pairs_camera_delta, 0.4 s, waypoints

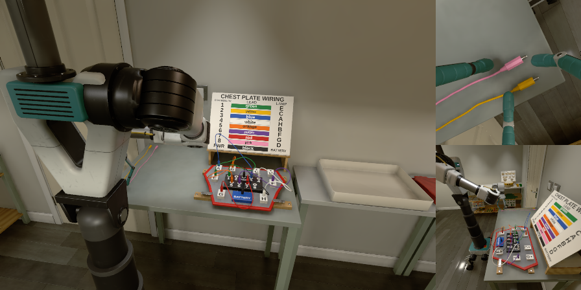R -438 177 1070, -2 90 43, -93 14 -34, 52, tips 0 -28 200, 34 20 200, -27 15 199. Base. Camera 1549, 2 -89 -46

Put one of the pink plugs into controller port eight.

position x=+0 y=+5 z=+8 grip=-1 thumb thumb_x=+0 thumb_y=+3 thumb_z=+1 index index_x=+5 index_y=+3 index_z=-1 middle middle_x=+3 middle_y=-2 middle_z=+1 | base forward=+0 left=-1 turn_left=+0.0
